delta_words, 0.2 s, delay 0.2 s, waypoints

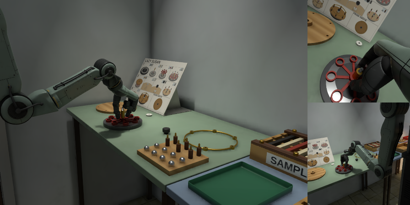R -136 332 1154, -13 98 16, 78 0 62, 18, tips 20 29 149, 21 78 151, 8 54 76, -13 52 68. Base. Camera 380, 0 23 97, 100 -1 0

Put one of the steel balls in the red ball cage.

R up 30 tipaway 0 open 10t500494500i499510499m499498512r500498509 B499500500
